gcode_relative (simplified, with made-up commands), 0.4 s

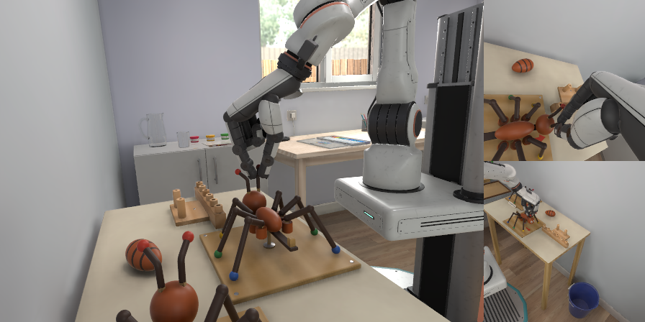R 485 202 851, -5 -3 -100, 90 -44 -4, 0, tips 21 55 176, 23 77 179, 9 64 89, -15 61 80, -32 59 72. Base. Camera 582 763 992, -12 -97 -21, -99 13 -5

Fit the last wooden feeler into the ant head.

G91 G1 X-0.6 Y-0.2 Z-5.2
